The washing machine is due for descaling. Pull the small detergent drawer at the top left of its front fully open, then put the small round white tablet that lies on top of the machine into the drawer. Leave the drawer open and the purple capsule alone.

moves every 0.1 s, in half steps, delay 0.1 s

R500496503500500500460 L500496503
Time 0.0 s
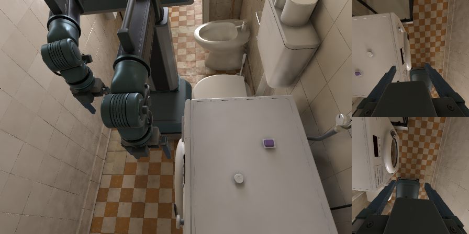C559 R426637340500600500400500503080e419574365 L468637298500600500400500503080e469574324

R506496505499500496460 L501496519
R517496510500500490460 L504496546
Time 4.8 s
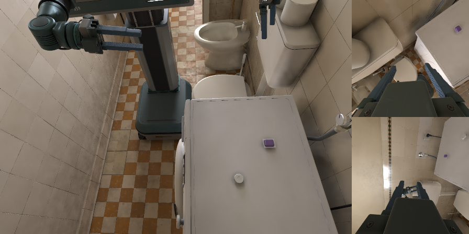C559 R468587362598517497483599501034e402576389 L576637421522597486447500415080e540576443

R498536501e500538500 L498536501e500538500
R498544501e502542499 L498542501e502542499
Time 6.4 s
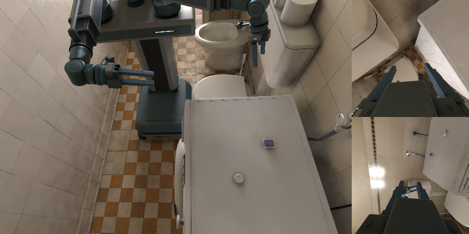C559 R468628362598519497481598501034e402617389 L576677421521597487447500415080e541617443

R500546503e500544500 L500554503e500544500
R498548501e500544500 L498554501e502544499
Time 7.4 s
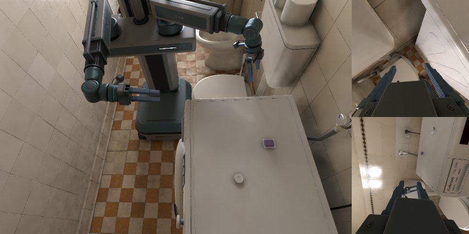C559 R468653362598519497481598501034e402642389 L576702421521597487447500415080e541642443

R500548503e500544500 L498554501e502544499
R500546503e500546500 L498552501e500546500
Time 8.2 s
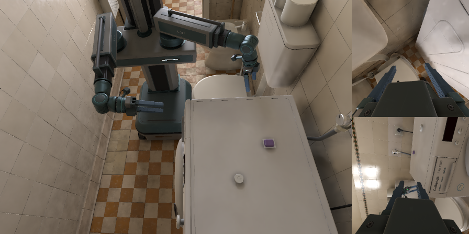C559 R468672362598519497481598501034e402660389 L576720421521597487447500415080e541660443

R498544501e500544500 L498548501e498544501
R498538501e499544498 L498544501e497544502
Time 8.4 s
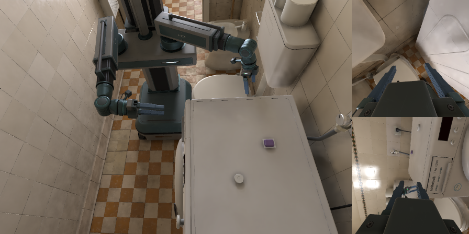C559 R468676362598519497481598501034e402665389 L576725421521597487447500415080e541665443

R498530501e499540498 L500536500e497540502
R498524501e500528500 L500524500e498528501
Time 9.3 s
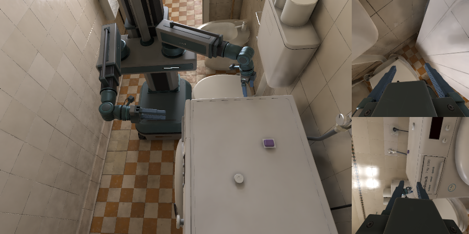C559 R468685362598517497483599501034e402674389 L576735421522597486447500415080e540674443

R498526501e500528500 L498526501e500528500
R500540500e500538497 L498540501e502538499
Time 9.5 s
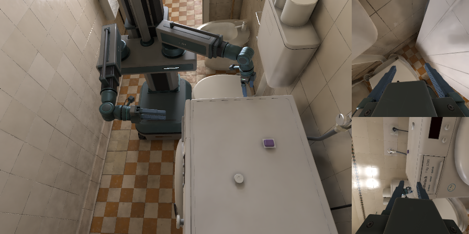C559 R468686363598517497483599501034e402675389 L576736421522597486447500415080e540675443

R500552500e502546499 L500552500e503546498
R498556501e502546499 L500556500e506546495
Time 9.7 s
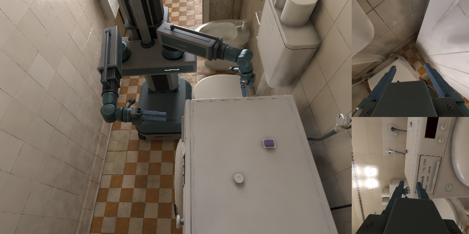C559 R468691362598517497483598501034e402679389 L576740421522597486447500415080e540679443

R498554501e500544500 L501556502e505544496
R498548501e500544500 L500552503e500544500
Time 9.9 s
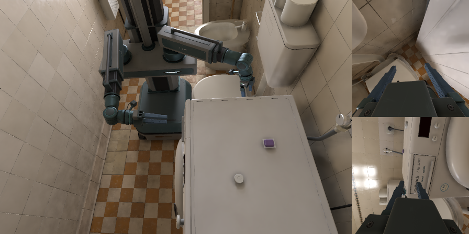C559 R468696362598519497481598501034e402685389 L576745421521597487447500415080e541685443

R498546501e500544500 L498554501e500544500
R498546501e500544500 L498554501e500544500
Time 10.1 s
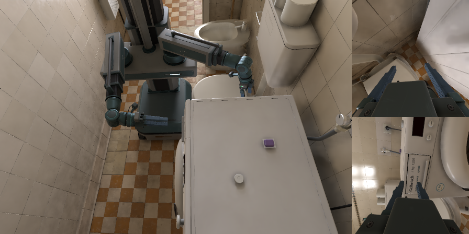C559 R468702362598519497481598501034e402689389 L576750421521597487447500415080e541689443

R498548501e500546500 L500556500e502546499
R498548501e502544499 L498554501e502544499
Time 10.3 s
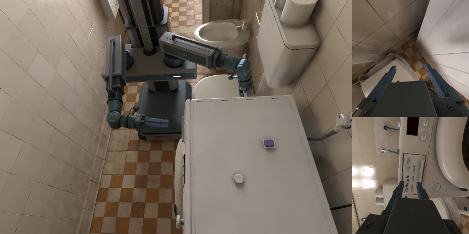C559 R468708362598519497481598501034e402697389 L576757421521597487447500415080e541697443

R498548501e502544499 L498552501e500544500
R498542501e500544500 L498548501e498544501
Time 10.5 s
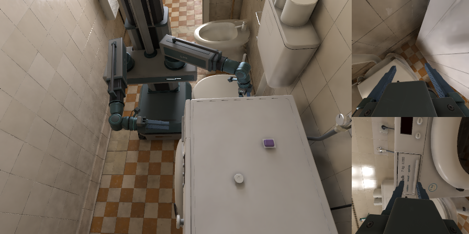C559 R468712362598519497481598501034e402700389 L576760421521597487447500415080e541700443

R500530500e499542498 L500538500e495542504
R500516500e500524500 L500520500e497524502
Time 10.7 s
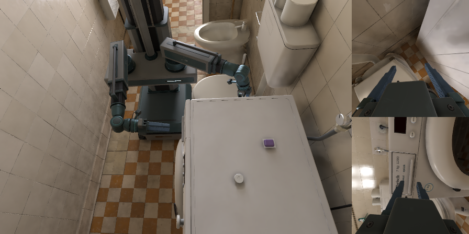C559 R468716362598518497482598501034e402704389 L576765421521597487447500415080e541704443

R498502501
hold
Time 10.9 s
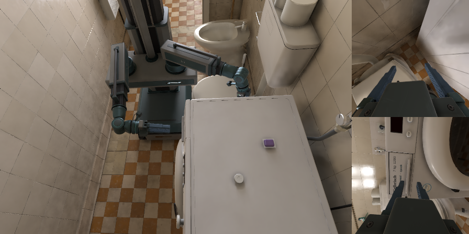C559 R468719362598517497483599501034e402708389 L576768421522597486447500415080e540708443

hold
hold
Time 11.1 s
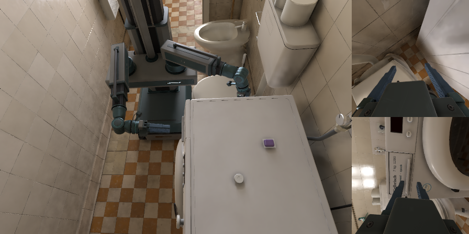C559 R468718362598517497483599501034e402708389 L576768421522597486447500415080e540708443

R528498502
R557498501500498500500
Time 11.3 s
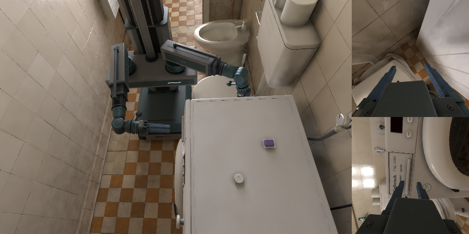C559 R468718362598517497483599501034e402707389 L576768421522597486447500415080e540707443

R570498501
R564498500
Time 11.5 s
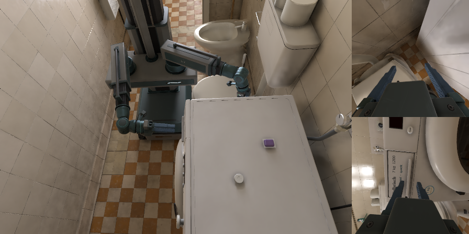C559 R476718362598517497483599501034e407707389 L576768421522597486447500415080e540707443

R548496502
R530496501
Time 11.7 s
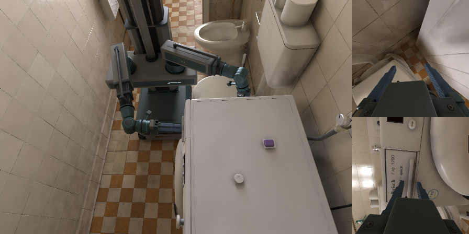C559 R482718363598517498483599501034e413707388 L576768421522597486447500415080e540707443

R516496501
R507498500
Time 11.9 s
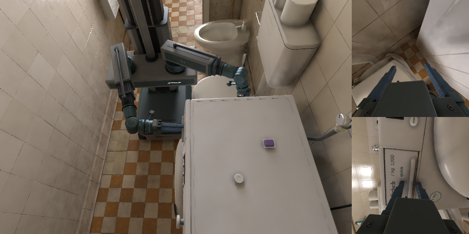C559 R485718363599517498483599501034e416707388 L576768421522597486447500415080e540707443

R506498501500500500466
hold
hold
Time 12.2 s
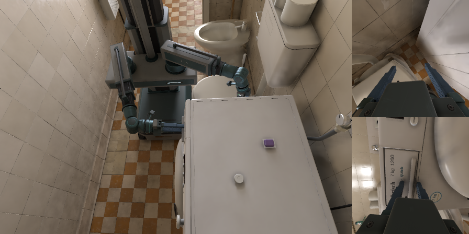C559 R485718363599517498483599501034e416707388 L576768421522597486447500415080e540707443

hold
hold
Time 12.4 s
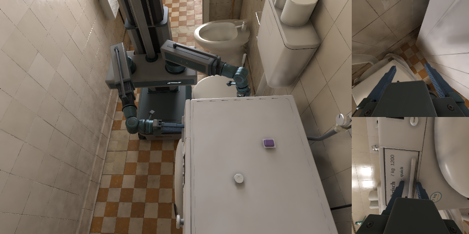C559 R485718363599516498484599501028e416707388 L576768421522597486447500415080e540707443

hold
hold
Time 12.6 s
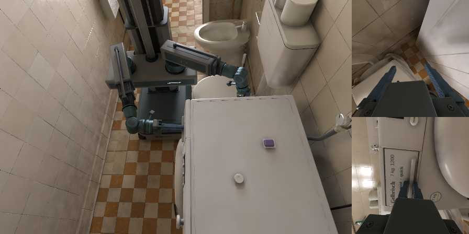C559 R485719363599517498483599501012e416708388 L576768421522597486447500415080e540708443

hold
hold
hold
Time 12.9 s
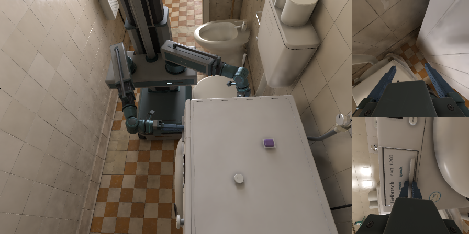C559 R485719363598518498482598501010e416708388 L576768421522597486447500415080e540708443

R504494499
R497494500
R484494502
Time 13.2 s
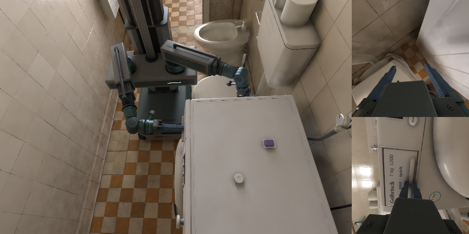C559 R485719363598518498482598501010e416707388 L576768421522597486447500415080e540707443

R460494502
R436494504
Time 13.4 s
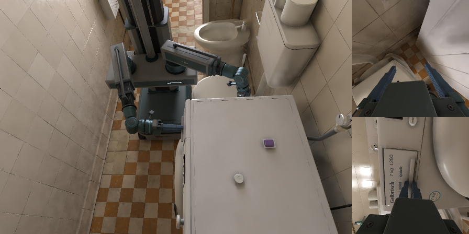C559 R484719363598518498482598501010e416707388 L576768421522597486447500415080e540707444

R422494504
R415494505
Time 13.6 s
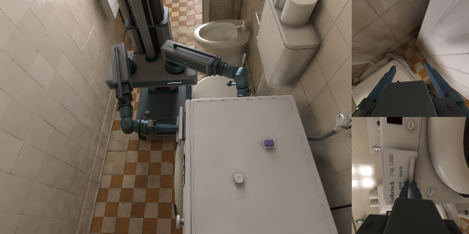C559 R477719363598518498482598501010e411707389 L576768421522597486447500415080e540707443

R415494505
R419494504
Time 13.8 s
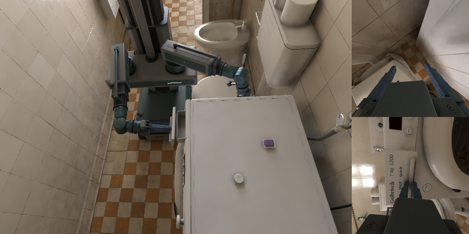C559 R468719363598518498482598501010e404708389 L576768421522597486447500415080e540708443

R431494503
R441494503
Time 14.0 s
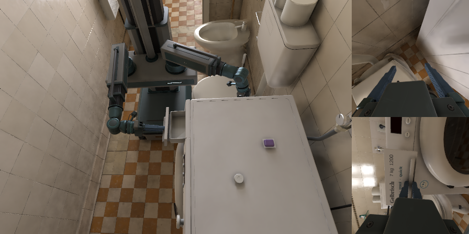C559 R458719363598518498482598501010e395708390 L576768421522597486447500415080e540708443

R455494503
R465494503
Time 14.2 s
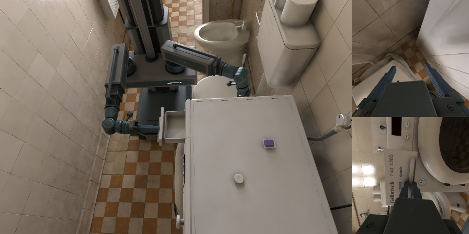C559 R455719363598518498482598501010e393708390 L576768421522597486447500415080e540708443

R474494501
R480494502
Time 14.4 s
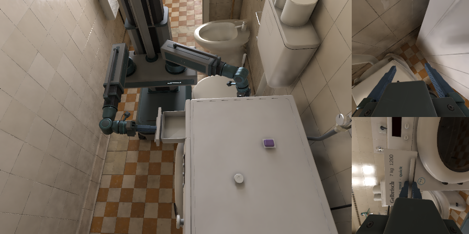C559 R452719364598518498482598501010e390707390 L576768421522597486447500415080e540707443

hold
R494494502
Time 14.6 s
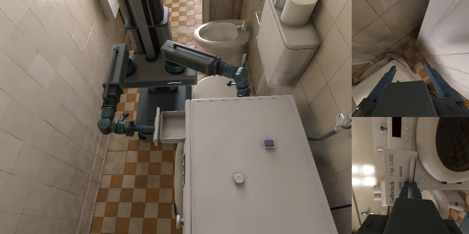C559 R450719364598518498482598501010e388707390 L576768421522597486447500415080e540707443

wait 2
R494494502
R491494501
R487494502
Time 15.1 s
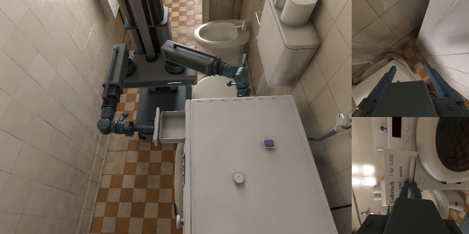C559 R450719364598518498482598501010e388707390 L576768421522597486447500415080e540707443

R498496501500500500500
hold
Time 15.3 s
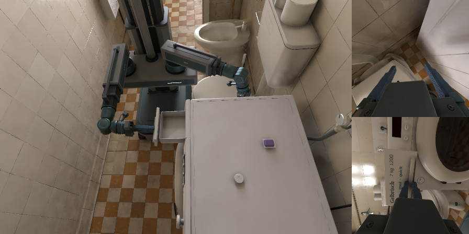C559 R450719364598518498482598501010e388708390 L576768421522597486447500415080e540708443

hold
hold
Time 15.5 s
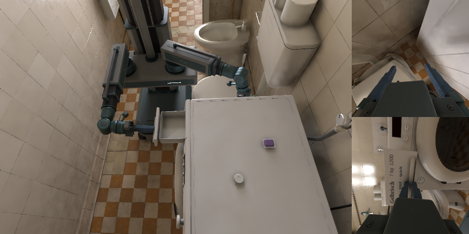C559 R450719364598518498482598501010e388707390 L576768421522597486447500415080e540707443

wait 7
R500496503500500500520
hold
hold
hold
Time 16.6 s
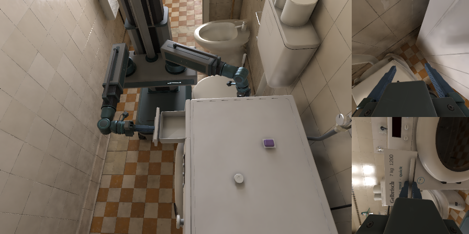C559 R450718364598517498483599501015e388707390 L576768421522597486447500415080e540707443

hold
R498500501
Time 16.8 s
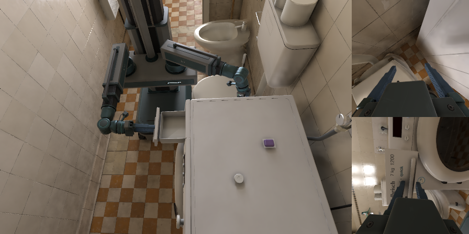C559 R450718364598517498483598501030e388707390 L576768421522597486447500415080e540707443

R493500500
R481496501
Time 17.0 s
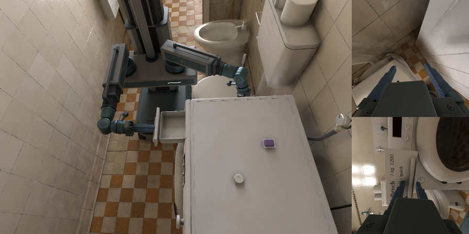C559 R450719364598518498483598501030e388707390 L576768421522597486447500415080e540707443

R471496501499500498500
R470496502
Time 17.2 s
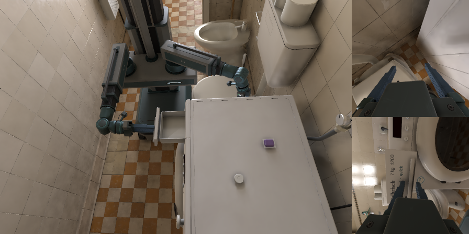C559 R448718364598517498483599501030e387707390 L576768421522597486447500415080e540707443

R477498502
hold
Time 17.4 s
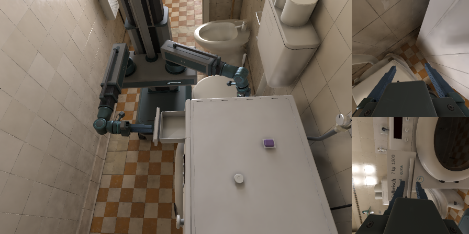C559 R444718364599517498483599500030e383707390 L576768421522597486447500415080e540707443

hold
hold
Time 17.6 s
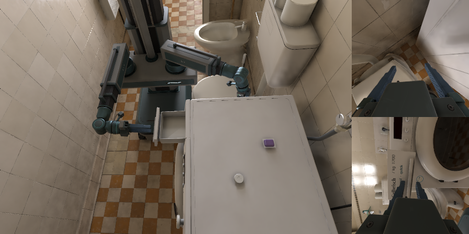C559 R444718364599517498483599500030e383707390 L576768421522597486447500415080e540707443

hold
R498496501
R498492501 L500492500
R498486501e500486503 L500484500e500486500
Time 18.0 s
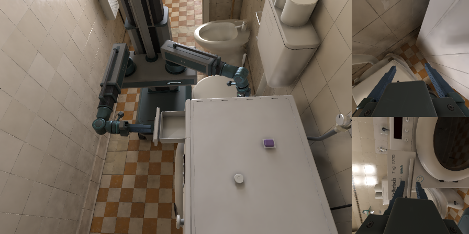C559 R444718364599517498483599500030e383707390 L576768421522597486447500415080e540707443

R498476501e501478502 L498474501e500478500
R500466500e501468502 L498466501e500468500
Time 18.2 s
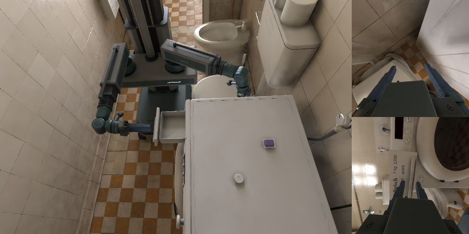C559 R444717364599517498483599500030e383706390 L576766421522597486447500415080e540706443

R500456500e501460502 L498456501e498460501
R500448503e500456503 L500448500e498456501
